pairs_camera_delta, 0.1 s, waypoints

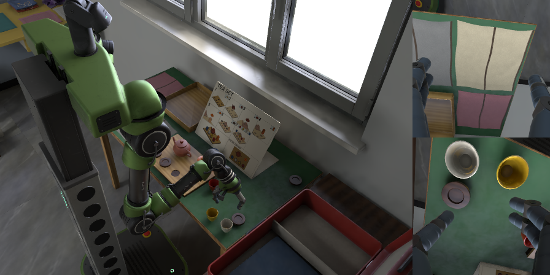R 92 267 1525, -1 72 69, -90 -30 30, 75, tips 0 -46 145, 12 45 147, -12 45 146. L -520 -294 1925, 0 73 69, -65 -52 55, 126, tips 0 75 145, 12 -74 147, -12 -74 147. Base. Camera 1338, 0 -73 -69

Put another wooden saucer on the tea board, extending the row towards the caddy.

R: position x=+40 y=+28 z=-1 rotation rx=-0.1 ry=+2.9 rz=+2.1 grip=+1 thumb thumb_x=+0 thumb_y=+0 thumb_z=+0 index index_x=+0 index_y=+1 index_z=+0 middle middle_x=+0 middle_y=+0 middle_z=+0 | L: position x=+0 y=+0 z=+0 rotation rx=+0.1 ry=+0.0 rz=+0.0 | base forward=+0 left=+0 turn_left=+0.0
